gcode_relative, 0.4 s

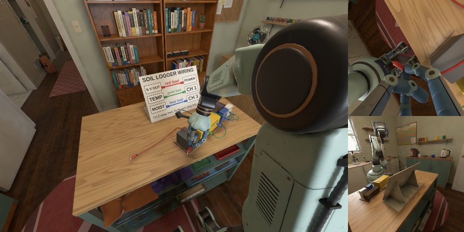R 310 -70 947, -14 37 -92, 31 -86 -40, 13, tips 0 29 102, 7 2 144, -8 3 145. Base. Camera 55 168 1413, 65 -38 -66, -51 -86 0

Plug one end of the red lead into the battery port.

G91 G1 X-10.5 Y-8.6 Z-7.1 A0.0 B0.0 C-7.6 S0.0
